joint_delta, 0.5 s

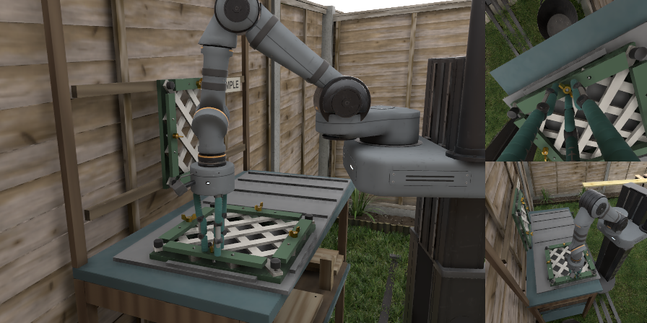R joints -36 31 43 131 2 7 92, 469 122 67, 0 1 -100, 100 -3 0, 30. Torso joints 865. Base. Camera 298 1010 476, 11 -97 -22, -99 -11 -1

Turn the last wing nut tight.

R508488407510456595500500 B500500500
